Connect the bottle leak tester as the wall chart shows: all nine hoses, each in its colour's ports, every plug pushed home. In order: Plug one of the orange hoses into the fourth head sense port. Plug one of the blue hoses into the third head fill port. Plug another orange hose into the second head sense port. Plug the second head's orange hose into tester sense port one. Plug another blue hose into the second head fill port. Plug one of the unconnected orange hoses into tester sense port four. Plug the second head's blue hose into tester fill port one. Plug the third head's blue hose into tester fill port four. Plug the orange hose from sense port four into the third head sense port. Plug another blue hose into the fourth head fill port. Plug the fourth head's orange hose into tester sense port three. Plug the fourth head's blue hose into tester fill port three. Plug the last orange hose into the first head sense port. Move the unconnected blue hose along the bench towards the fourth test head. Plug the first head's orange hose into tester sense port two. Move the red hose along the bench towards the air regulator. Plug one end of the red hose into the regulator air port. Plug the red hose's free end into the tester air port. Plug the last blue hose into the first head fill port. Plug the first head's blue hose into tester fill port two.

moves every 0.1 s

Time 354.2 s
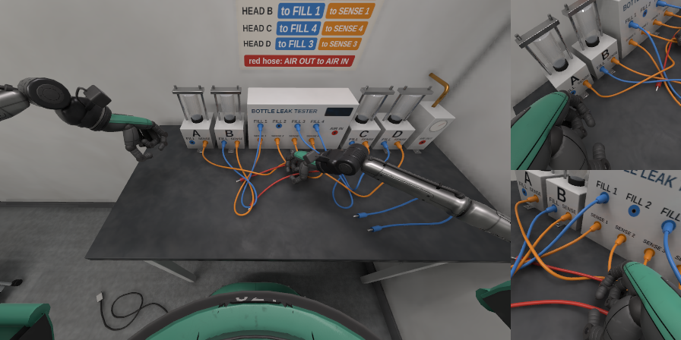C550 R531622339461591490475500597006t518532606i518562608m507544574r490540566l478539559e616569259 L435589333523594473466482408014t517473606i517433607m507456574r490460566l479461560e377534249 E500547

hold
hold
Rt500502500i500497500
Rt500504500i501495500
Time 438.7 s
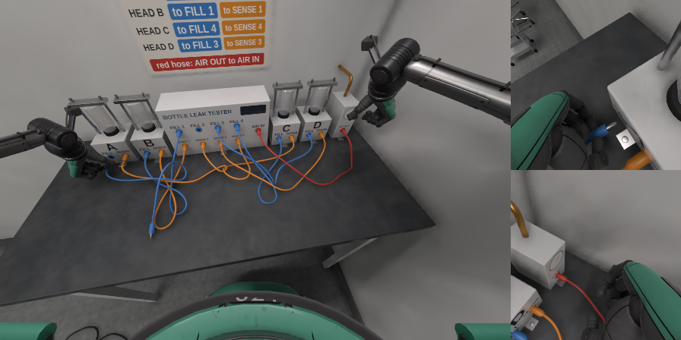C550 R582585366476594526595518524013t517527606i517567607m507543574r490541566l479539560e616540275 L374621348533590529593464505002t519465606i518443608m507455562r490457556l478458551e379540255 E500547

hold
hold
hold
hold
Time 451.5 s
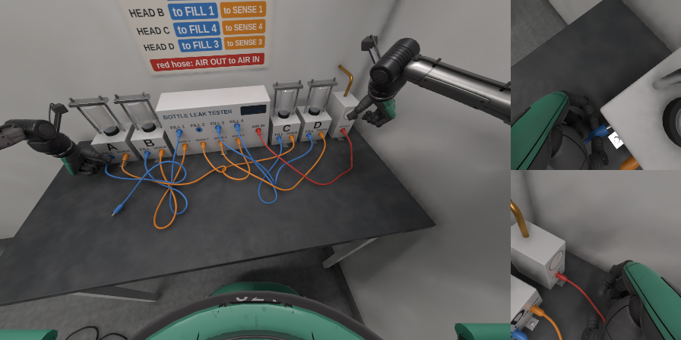C550 R582585366476594526595517524013t517527606i517567607m507543574r490541566l479539560e616540275 L374621351556579526582443497002t519465605i523442608m506454562r490456556l478458551e380541257 E500547

Lt501482490i500519486
Lt503480488i504520485
Lt503479487i504521484
hold
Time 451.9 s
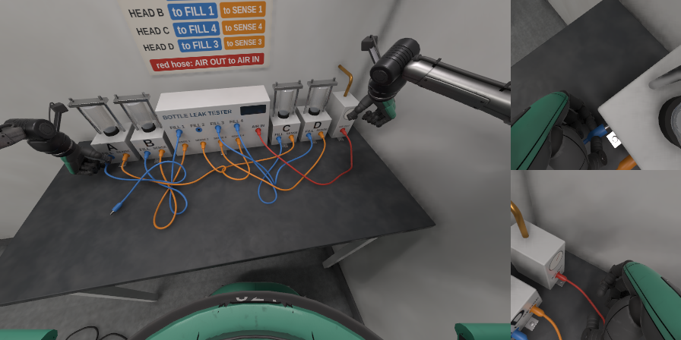C550 R582585366476594526595518524013t517527606i517567607m507543574r490541566l479539560e616540275 L374621352556579526582443496001t518464605i518442608m506454562r490456556l478458551e380541257 E500547

hold
hold
hold
hold
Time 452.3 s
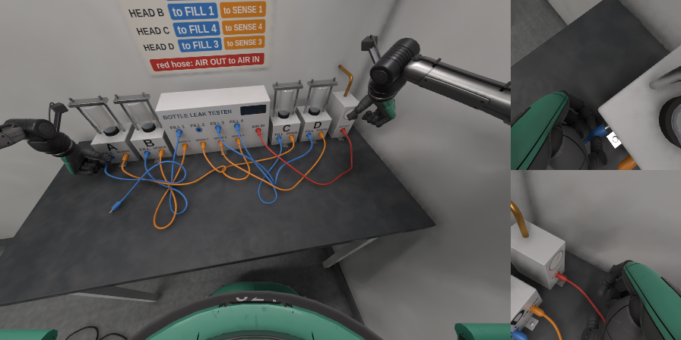C550 R582585366476594526595518524013t517527606i517567607m507543574r490541566l479539560e616540275 L374621352556579526582443496001t518464605i519442608m506454562r490456556l478458551e380541257 E500547

hold
L501499502502500500500
L502499503504500500500
L503498504506500501500
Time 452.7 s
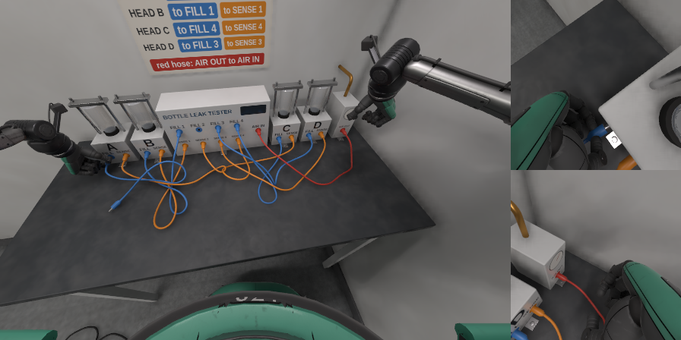C550 R582585366476594526595517524013t517527606i517567607m507543574r490541566l479539560e616540275 L374621352556578528582443495001t518464605i519442608m506454562r490456556l478458551e380541257 E500547

L503498506506501501500
L502498508
L502497510
L502497510
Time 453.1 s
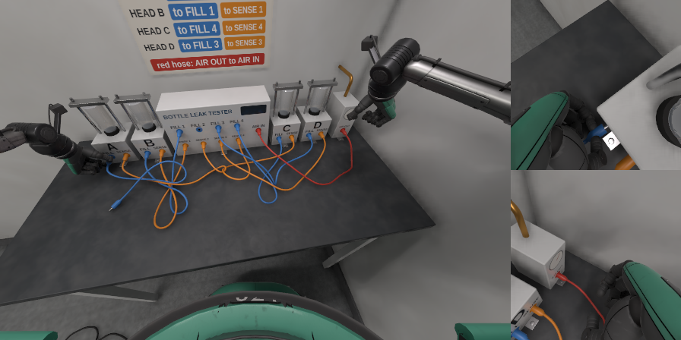C550 R582585366476594526595517524013t517527606i517567607m507543574r490541566l479539560e616540275 L374621353555577531583444492001t517464605i518442608m506454562r490456556l478458551e380542256 E500547

L502497511
L502497512
L502497514
L502497514
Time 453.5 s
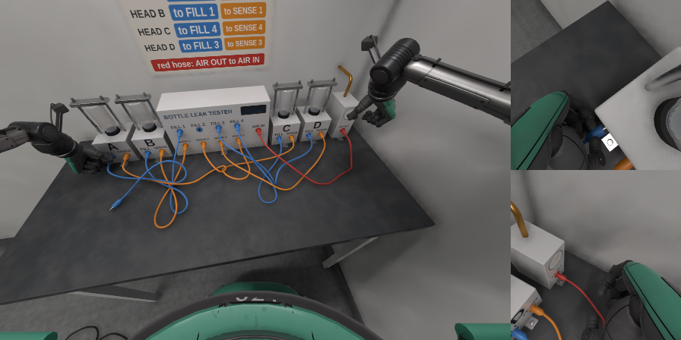C550 R582585366476594526595517524013t517527606i517567607m507543574r490541566l479539560e616540276 L374621355555577531583444493001t515464605i518442608m506454562r490456556l478458551e380542259 E500547

hold
L502497513
L502497512
L502497509
L502497505
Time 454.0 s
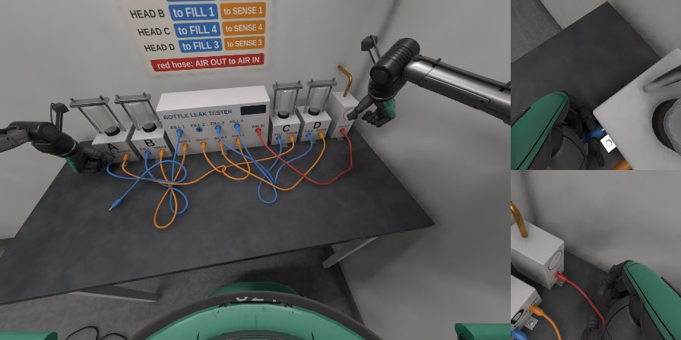C550 R582585366476594526595517524013t517527606i517567607m507543574r490541566l479539560e616540276 L374621355555577532583444493001t514464605i518442608m506454562r490456556l478458551e380542258 E500547

L503497503501501500500
L503498502
L503497502
hold
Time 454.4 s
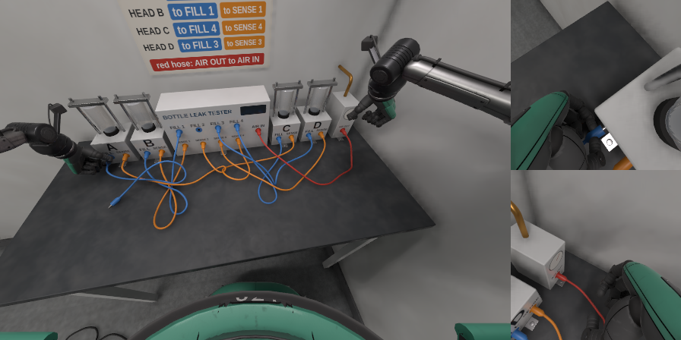C550 R582585366476594526595517524013t517527606i517567607m507543574r490541566l479539560e616540275 L374621354555577532583444493001t516464605i518442608m506454562r490456556l478458551e380542256 E500547

hold
hold
hold
hold
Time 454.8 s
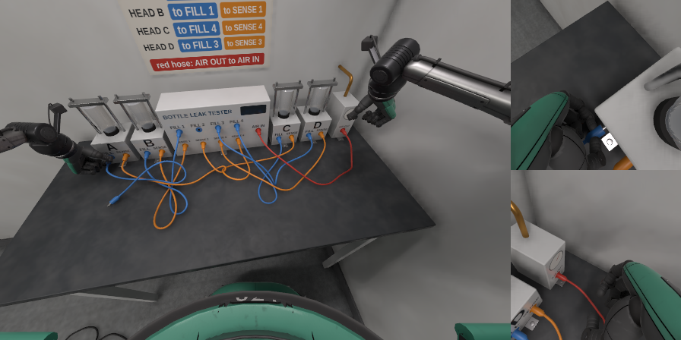C550 R582585366476594526595517524013t517527606i517567607m507543574r490541566l479539560e616540275 L374621354555577532583444493001t516464605i518442608m506454562r490456556l478458551e380542256 E500547

hold
hold
hold
hold
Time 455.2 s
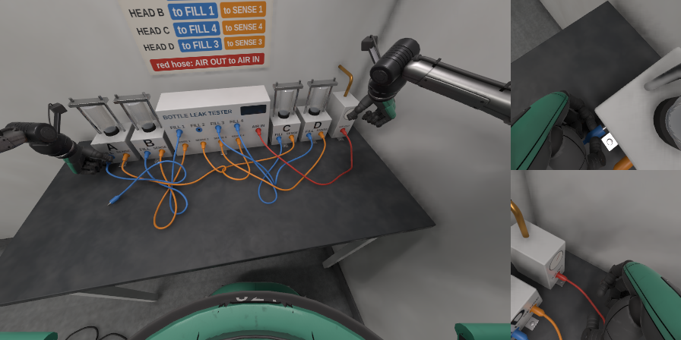C550 R582585366476594526595517524013t517527606i517567607m507543574r490541566l479539560e616540275 L374621354555577532583444493001t516464605i519442608m506454562r490456556l478458551e380542256 E500547

L502498501500495500500
L503498501500489500500
L502498501500487500500
L501498503500489500500
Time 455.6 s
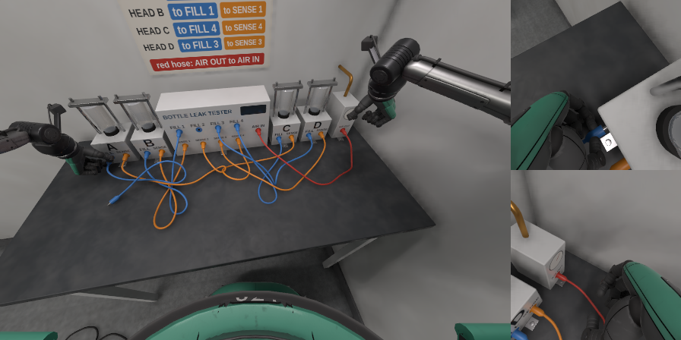C550 R582585366476594526595517524013t517527606i517567607m507543574r490541566l479539560e616540275 L374621354551577538583444503001t516464605i519442608m506454562r490456556l478458551e380542256 E500547

L501497505500493501500
L501497507
L500497509500500500500
L500497510
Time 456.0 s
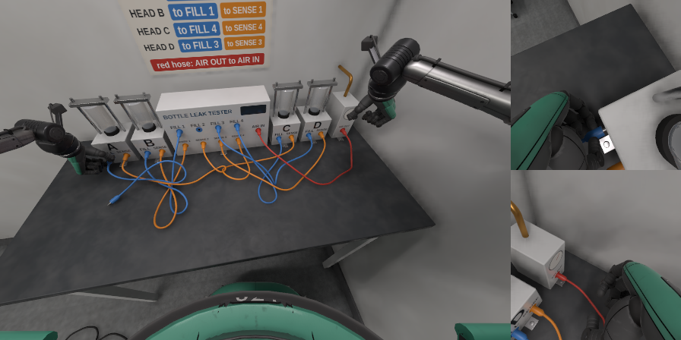C550 R582585366476594526595517524013t517527606i517567607m507543574r490541566l479539560e616540275 L374621355548578540583444509001t514464605i519442608m506454562r490456556l478458551e380542258 E500547

L501496511
L501496511
L501497511
hold
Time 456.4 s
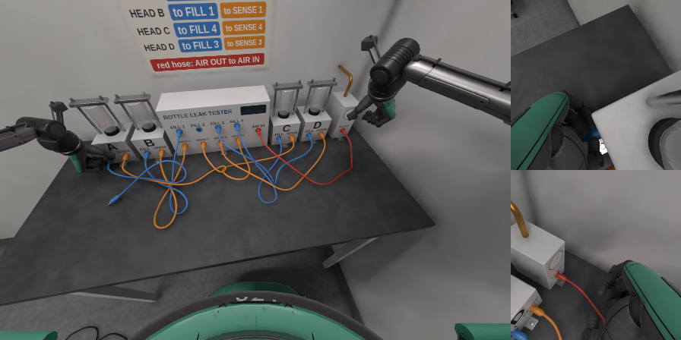C550 R582585366476594526595517524013t517527606i517567607m507543574r490541566l479539560e616540275 L374621357548578540583444510001t514464605i518442608m506454562r490456556l478458551e381542259 E500547

L501498504
L501499501
L501499499
L502499497
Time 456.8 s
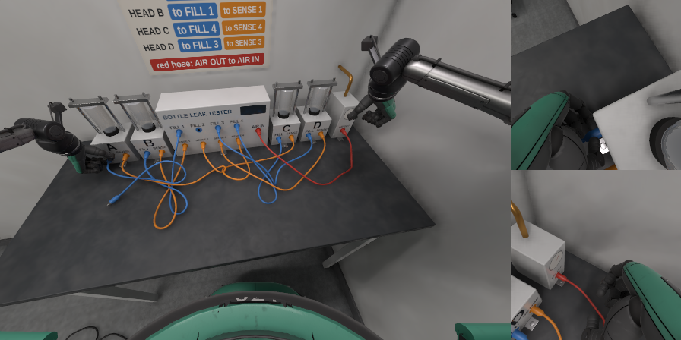C550 R582585366476594526595517524013t517527606i517567607m507543574r490541566l479539560e616540275 L374621356548578541583444509001t515464605i519442608m506454562r490456556l478458551e380542257 E500547

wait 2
L501499499
hold
Lt503484491i503517489
L501499499t501494497i501506497
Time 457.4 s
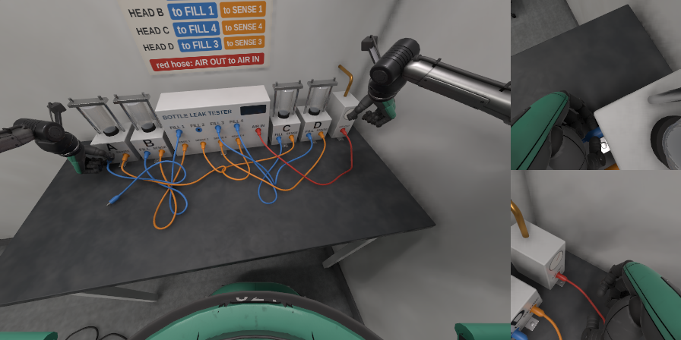C550 R582585365476594526595518524013t517527606i517567607m507543574r490541566l479539560e616540274 L374621355548578540583444509001t516464605i519442608m506454562r490456556l478458551e380542257 E500547

L501499500t500501500i499500500
L500500501t500501500i500499500
L501499499t500502500i500499499
L502494493t500503501i500498499
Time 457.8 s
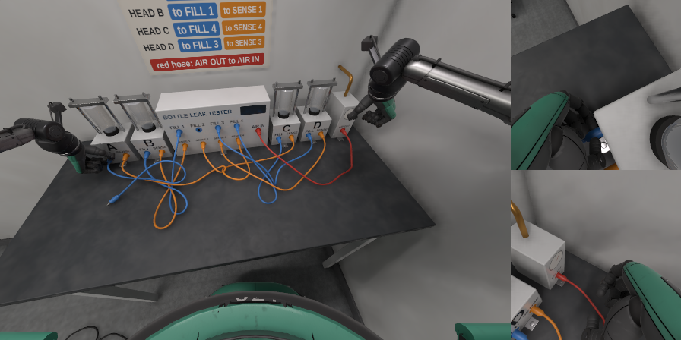C550 R582585366476594526595518524013t517527606i517567607m507543574r490541566l479539560e616540275 L374620356548578541583444509004t515466605i518439608m506454562r490456556l478458551e380542257 E500547

L503488486500499501500t500506501i499495499m500501502r500501501l500501501
L507482479500497505500t501506500i499493499m500502506r500502505
L511480473499495510500m500502507r500501504l501502505
L517477469498492516500t502502500i500498500m500501507r500502506l501501504
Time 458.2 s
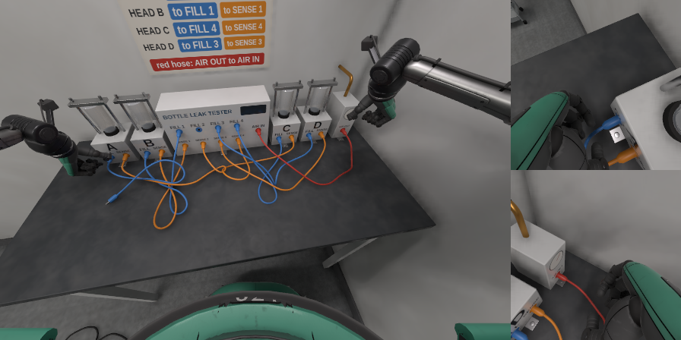C550 R582585366476594526595518524013t517527606i517567607m507543574r490541566l479539560e616540275 L376614347540581542586451512013t516472606i517432607m506456568r490458560l478460553e377539248 E500547

L521474470497489520500i500501501m500500505r500501505
L522472477496489520500m500500504r500501504l500500502
L521472485496490518500i500501500
L520476491497492514500r500500502l500500502
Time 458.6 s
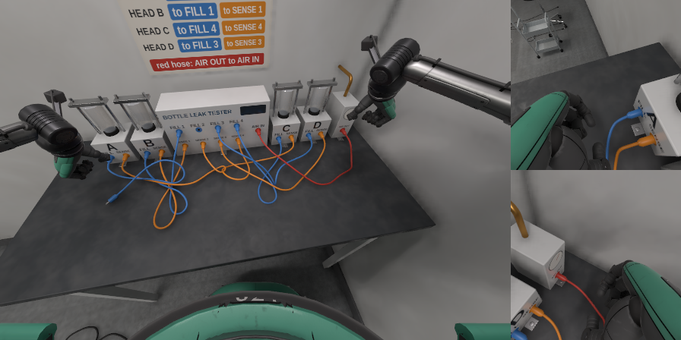C550 R582585366476594526595518524013t517527606i517567607m507543574r490541566l479539560e616540275 L384603337509590542593477528014t517473606i517433608m506457574r490459565l478461557e376537245 E500547

L517482494497495509500e503496514
L510490496498498505500l500500502
hold
Ll501500501
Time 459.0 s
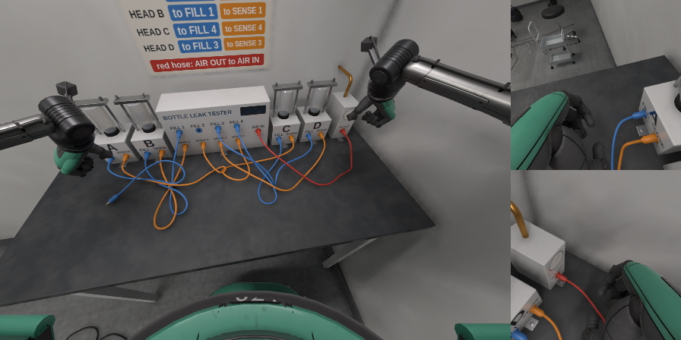C550 R582585366476594526595518524013t517527606i517567607m507543574r490541566l479539560e616540275 L388598335499591540594486532013t517473606i517433608m506457574r490459566l478461558e377537249 E500547

Ll501500501
hold
hold
B500502500
B498508502
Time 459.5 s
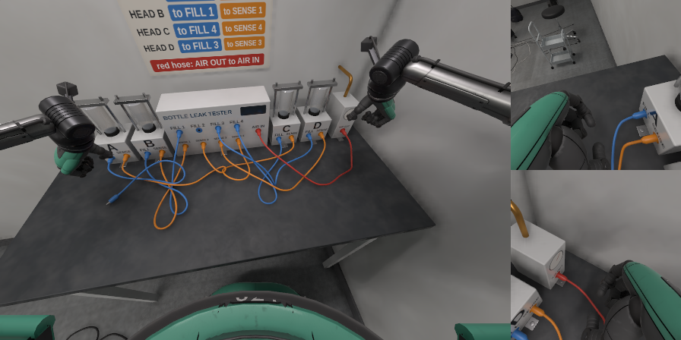C550 R582585366476594526595518524013t517527606i517567607m507543574r490541566l479539560e615540275 L388598335499592540594487532013t517473606i517433608m506457574r490459566l479461560e377537249 E500547

B496516504
R497498499500500499500 B494525505
B492533507
B490539508
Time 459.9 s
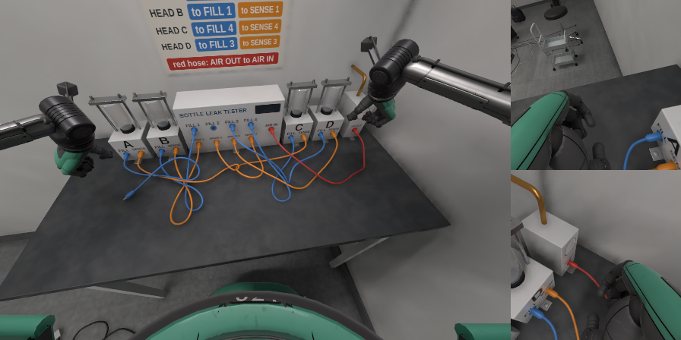C550 R582586366476594526595517524013t517527606i517567607m507543574r490541566l479539560e618540275 L388598335499592540594487533013t517473606i517433608m506457574r490459566l479461560e379537250 E500547

B489543509
B489547510
B488549511
B488549511
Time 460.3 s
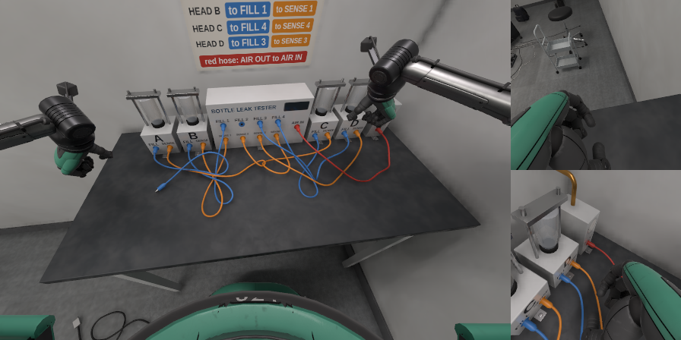C550 R582586366477594526596517524013t517527606i517567607m507543574r490541566l479539560e618540275 L388598335499592540594487532013t517473606i517433608m506457574r490459566l479461560e380537250 E500547

B489547510
B490544509
B490538508
B492532507
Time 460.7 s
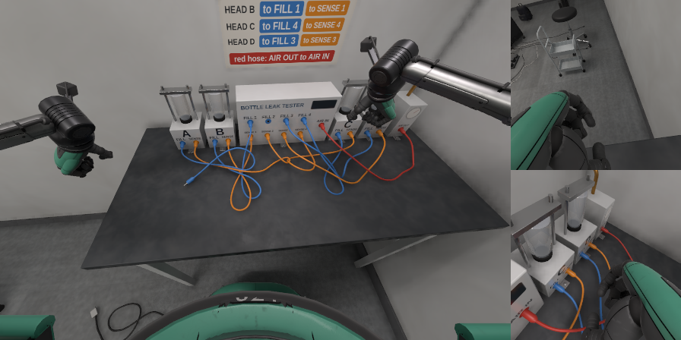C550 R582585366477594526596517524013t517527606i517567607m507543574r490541566l479539560e618540275 L388598335500592540594486532013t517473606i517433608m506457574r490459566l479461560e380537250 E500547

L503498500 B494524505
B496516503
B498507502
hold
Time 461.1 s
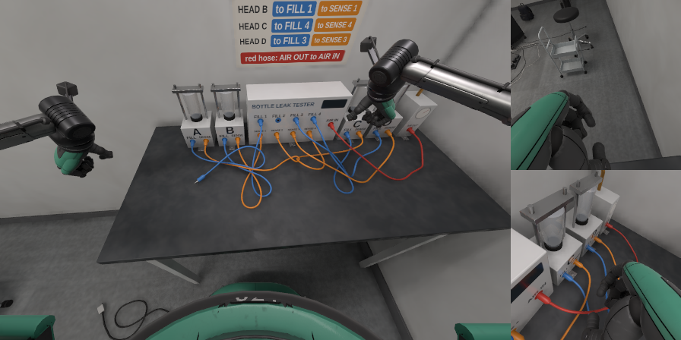C550 R582585366477594526596517524013t517527606i517567607m507543574r490541566l479539560e617540275 L389598335500592540594486532013t517473606i517433608m506457574r490459566l479461560e378537249 E500547

hold
hold
hold
hold
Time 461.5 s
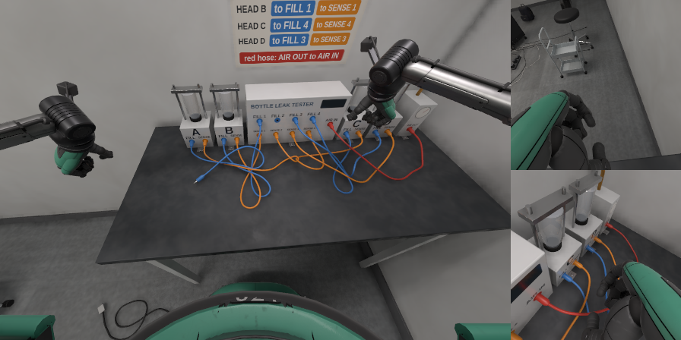C550 R582585366477594526596517524013t517527606i517567607m507543574r490541566l479539560e616540275 L388598335499592540594486532013t517473606i517433608m506457574r490459566l479461560e377537249 E500547

R485500497500496500500
R470500495501491499500
R457501493501484499500
R450501491501478498500
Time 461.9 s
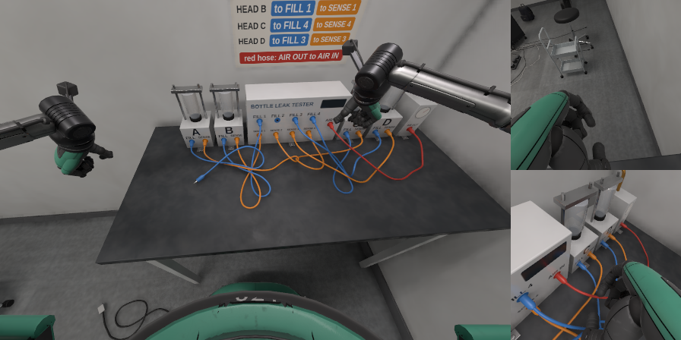C550 R568586363474594522590516541013t517527606i517567607m507543574r490541566l479539560e614541276 L388598335499592540594486532013t517473606i517433608m506457574r490459566l479461560e377537249 E500547

R443502490502473498500e494500507
R439503489503470499500e493500508
R437504489503468499500e491503509
R437504489503467499500e489504511
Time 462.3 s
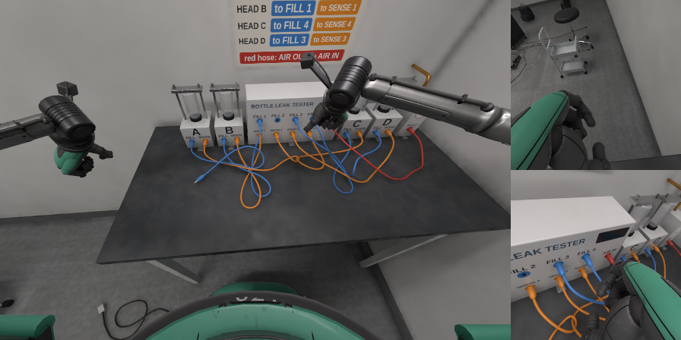C550 R542587358468594513564511576013t517527606i517567607m507543574r490541566l479539560e611542280 L388598335499592540594486532013t517473606i517433608m506457574r490459566l479461560e377537249 E500547

R437505489503466500500e487504512
R437508489503465500500e485506513
R437508490503465501500e482507514
R438509490503466501500e479508515
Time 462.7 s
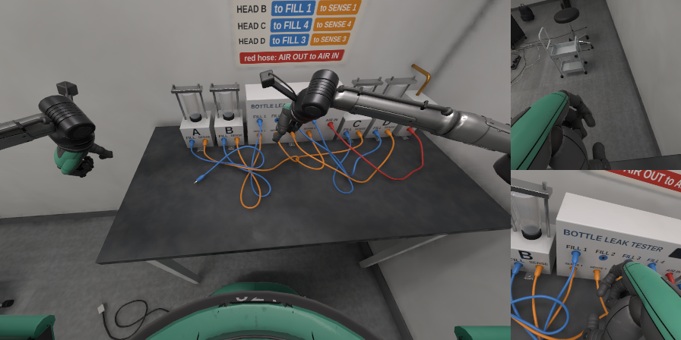C550 R518590354465594501524508597013t517527606i517567607m507543574r490541566l479539560e604544286 L388598335499592540594486532013t517473606i517433608m506457574r490459566l479461560e377537249 E500547

R438511489503467501500e476508516
R438513490503467502500e472509517
R438516490503468503500e468510517
R440518491503470503500
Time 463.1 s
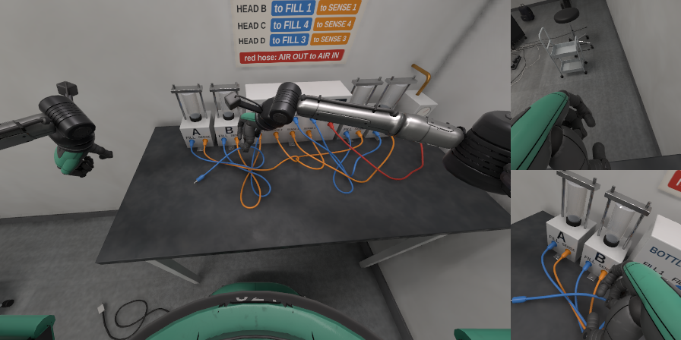C550 R488596348467593486470503595013t517527606i517567607m507543574r490541566l479539560e592547293 L388598335499592540594486532013t517473606i517433608m506457574r490459566l479461560e377537249 E500547

R444520491502474502500
R450521492502477502500
R457523493501482502500
R465523495501488502500
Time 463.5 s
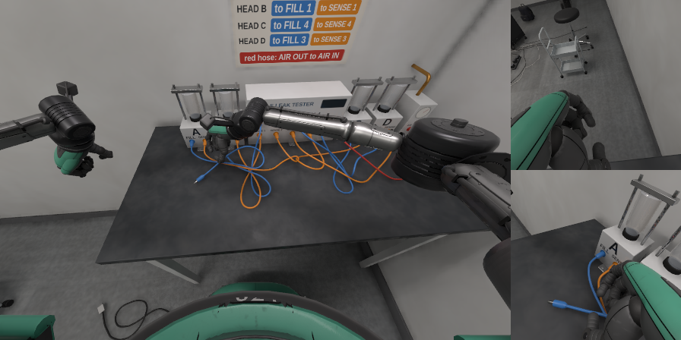C550 R468605344470593477441501581013t517527606i517567607m507543574r490541566l479539560e576553298 L388598335499592540594486533013t517473606i517433608m506457574r490459566l479461560e377537249 E500547

R473522496501494501500e475509502
R481520497
R490512499
hold
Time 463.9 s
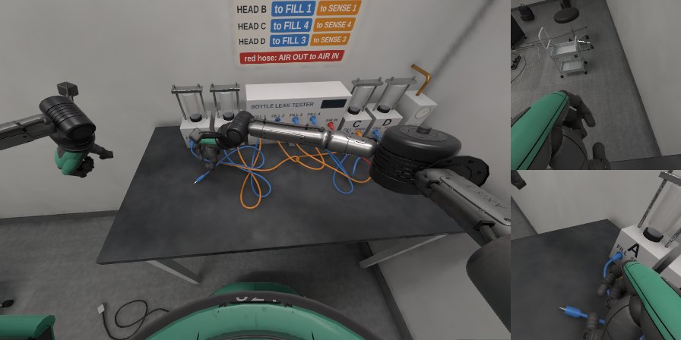C550 R461612343471593477439500579013t517527606i517567607m507543574r490541566l479539560e567556299 L388598335499592540594486532013t517473606i517433608m506457574r490459566l479461560e377537249 E500547

hold
R501500500
hold
hold
R495504496502500498500
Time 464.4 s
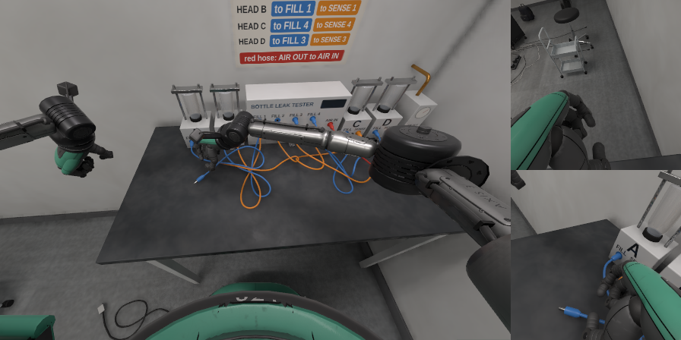C550 R461612343471593477439500579013t517527606i517567607m507543574r490541566l479539560e567556299 L388598335499592540594486532013t517473606i517433608m506457574r490459566l479461560e377537249 E500547

R491510492503500496500
R489515491504500494500
R491518494505500493500
R494520495505500494500
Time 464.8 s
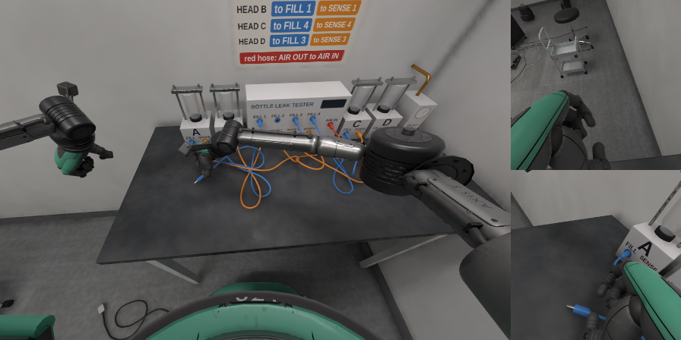C550 R457617340477596482439500579013t517527606i517567607m507543574r490541566l479539560e562557299 L388598335499592540594486532013t517473606i517433608m506457574r490459566l479461560e377537249 E500547

R497519497504500495500
R498518498503500497500
R498515498
R499513499501500499500e496503499
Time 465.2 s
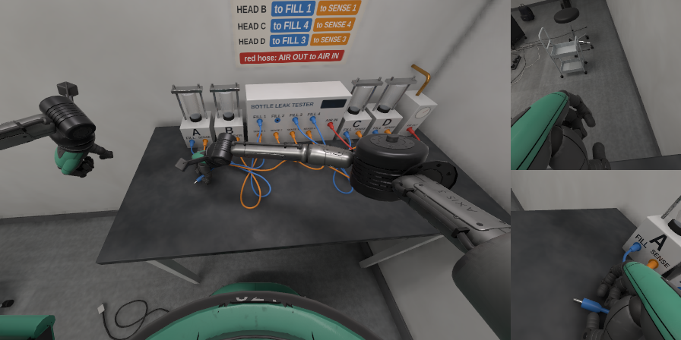C550 R456626339483598487439500579013t517527606i517567607m507543574r490541566l479539560e558560298 L388598335499592540594486532013t517473606i517433608m506457574r490459566l479461560e377537249 E500547

R500511499e496501500
R500506499500500500500
hold
hold
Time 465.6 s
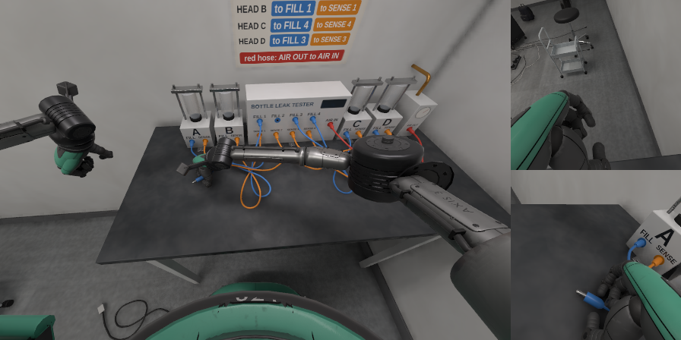C550 R456629339483598487439500579013t517528606i517567607m507543574r490541566l479539560e557561298 L388598335499592540594486532013t517473606i517433608m506457574r490459566l479461560e377537249 E500547

R500500500t500499501
hold
R499500500500501500500
R498501500500504500500
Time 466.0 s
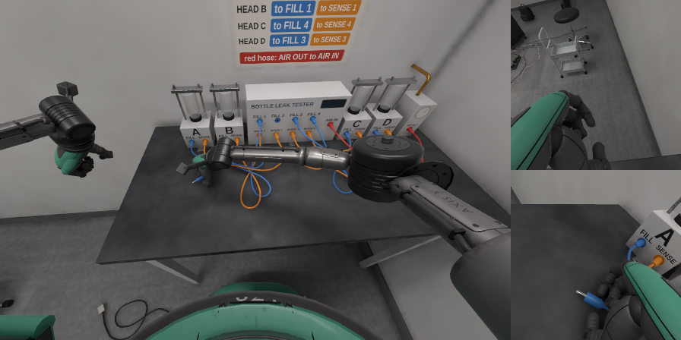C550 R456629339483598487439500579013t517527606i517567607m507543574r490541566l479539560e557561298 L388598335499592540594486532013t517473606i517433608m506457574r490459566l479461560e377537249 E500547

R498501500500505500500
R498502499500505500500
R498502499
Rt501499501
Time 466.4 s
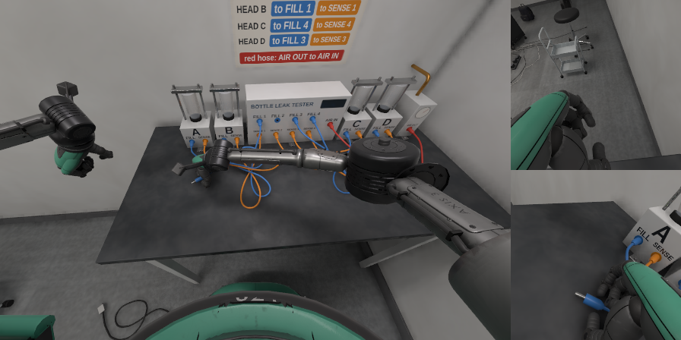C550 R455629339483598488444500583013t517527606i517567607m507543574r490541566l479539560e556561298 L388598335499592540594486532013t517473606i517433608m506457574r490459566l479461560e377537249 E500547

R499502500500501500500
hold
hold
R499500499
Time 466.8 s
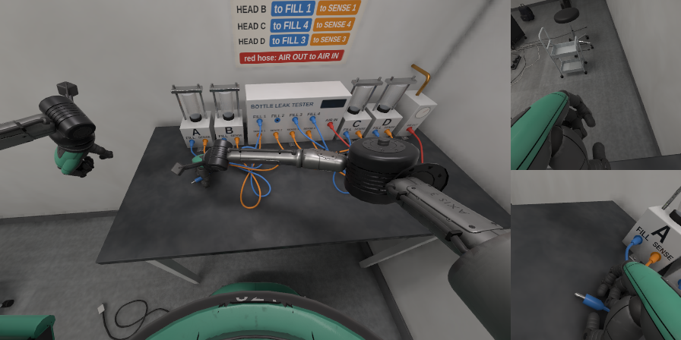C550 R455629339483598488445501583013t517527606i517567607m507543574r490541566l479539560e556561298 L388598335499592540594486532013t517473606i517433608m506457574r490459566l479461560e377537249 E500547

R498498499
R497498498501501501500
R497500498
R498503498
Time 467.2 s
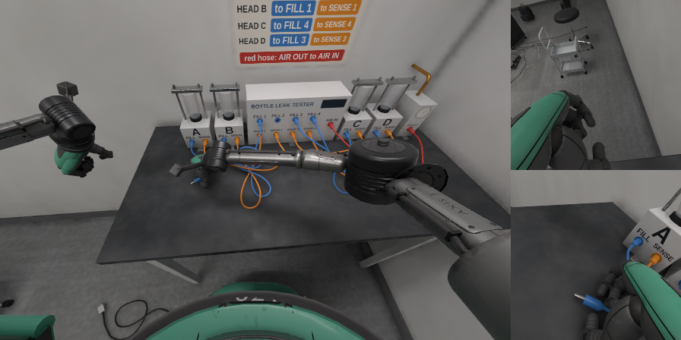C550 R454629338482598489446500584014t518526607i517567607m507543574r490541566l479539560e556562297 L388598335499592540594486532013t517473606i517433608m506457574r490459566l479461560e377537249 E500547

R498505498500501500500t500501500
R499506499
hold
Rt501504501i501496501
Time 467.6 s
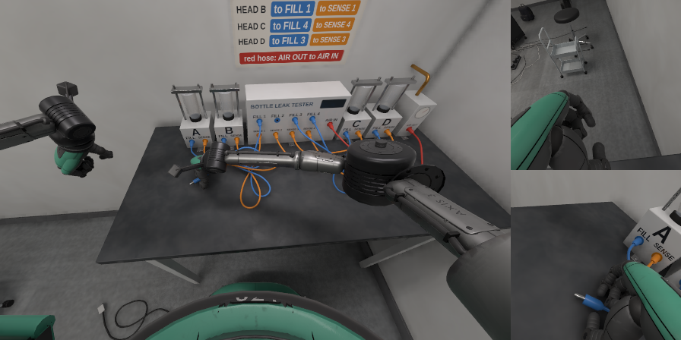C550 R453629338482598489446500584013t517527605i517567607m507543574r490541566l479539560e555562298 L388598335499592540594486532013t517473606i517433608m506457574r490459566l479461560e377537249 E500547

hold
Ri500495500
Ri500495500
Rt500502501i500495500
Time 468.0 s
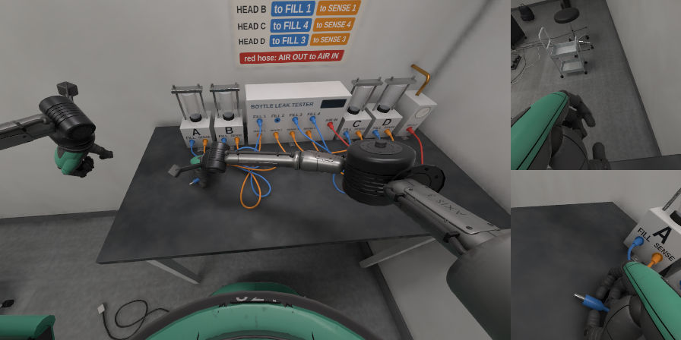C550 R453629338482598489446499584007t518531605i518561607m507543574r490541566l479539560e555562297 L388598335499592540594486532013t517473606i517433608m506457574r490459566l479461560e377537249 E500547

Rt500502501i501495500
Rt500503501i501496500
Rt500500501i500499500
Rt501510496i502491495m500500498r500500498l500500498
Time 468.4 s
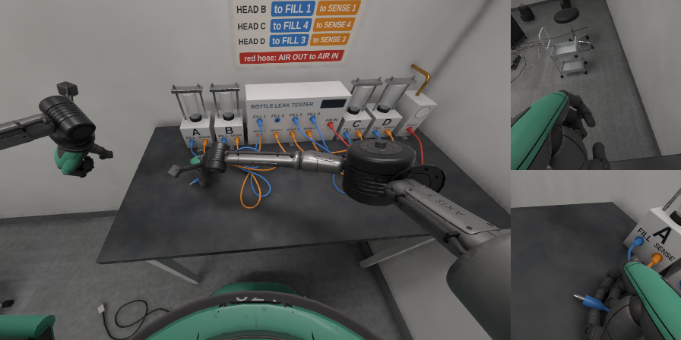C550 R453629338482598489446499584004t518532606i519558608m507543574r490541566l479539560e555562297 L388598335499592540594486532013t517473606i517433608m506457574r490459566l479461560e377537249 E500547

Rt502519491i504483489m500500497r500500497l501500497
Rt502523487i504479485m500500497r500500497
Rm500500497r500500497l501501497
Rt503522488m500500497r500500497
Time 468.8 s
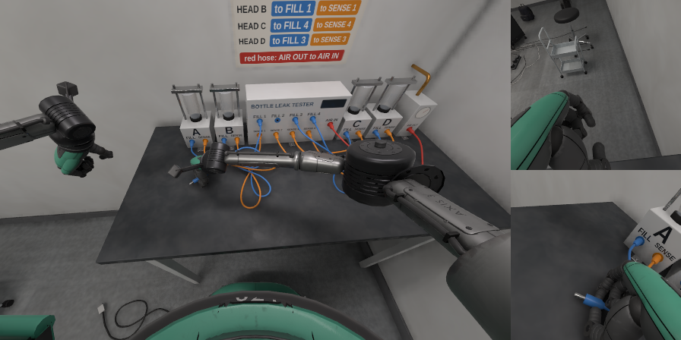C550 R453629338482598489446499584000t518535604i519556606m507544571r490541562l479539556e555562297 L388598335499592540594486532013t517473606i517433608m506457574r490459566l479461560e377537249 E500547

Rm500500497r500500497l500500498
Rm500500497r500500497l500500498
hold
Rm500500497r500501497l500501498
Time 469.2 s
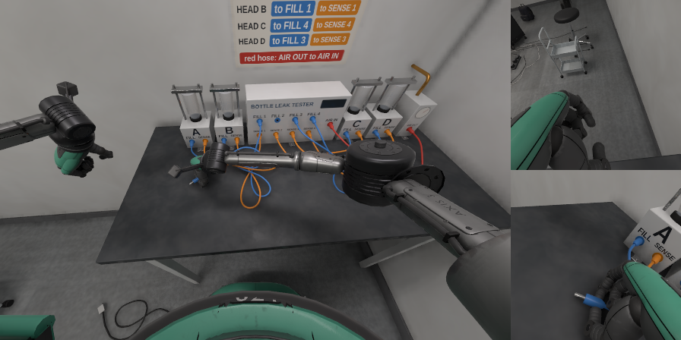C550 R453629338482598489446499584000t518535604i519556606m507544567r490540559l479540554e555562297 L388598335499592540594486532013t517473606i517433608m506457574r490459566l479461560e377537249 E500547

hold
Rm500500497l500501498
Rm500501498r499501499
hold
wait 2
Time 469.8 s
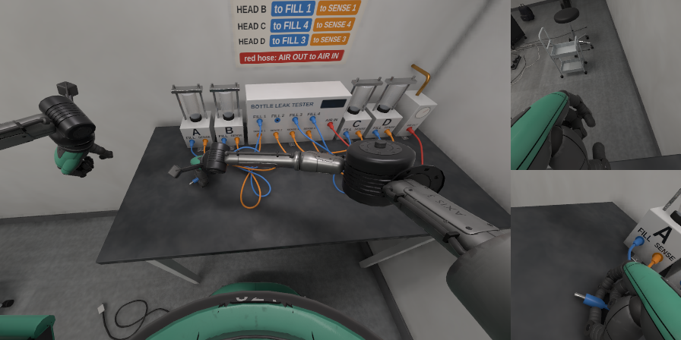C550 R453629338482598489446499584000t518535604i519556606m507545563r490542557l478541551e555562297 L388598335499592540594486532013t517473606i517433608m506457574r490459566l479461560e377537249 E500547

R501495500
R502486499
R503474499500501500500t502520488i504480487m500501499r500501499l500501500
R507466498499503500500t502516492i503483491l500501499e511483506
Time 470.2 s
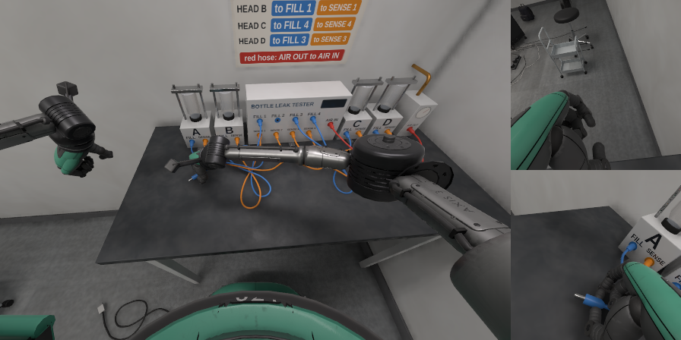C550 R455622338482598489447500585001t517535605i519556607m507545563r490543556l478542551e557560298 L388598335499592540594486532013t517473606i517433608m506457574r490459566l479461560e377537249 E500547

R513460495498512500500t501512494i502487493m500501498r500501498e514481506
R519457493496521499500t501511495i502487493m500500499r500501499e514482505
R528461496495528499500t502514493i502484491e516485504
R535467499494531499500t503516492i502482489m500499501
